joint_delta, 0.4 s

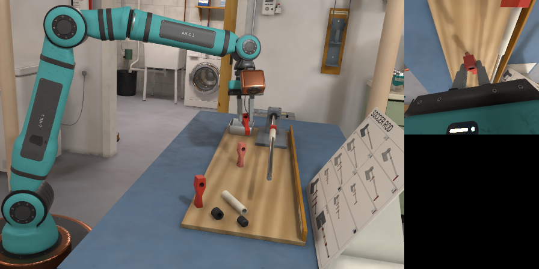R joints -23 9 89 -13 79 99, 727 231 962, 12 -19 -97, 95 30 6, 22. Camera 880 -1003 1264, -22 93 -29, 97 25 6

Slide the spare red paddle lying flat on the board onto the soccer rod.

R639483514661484364478
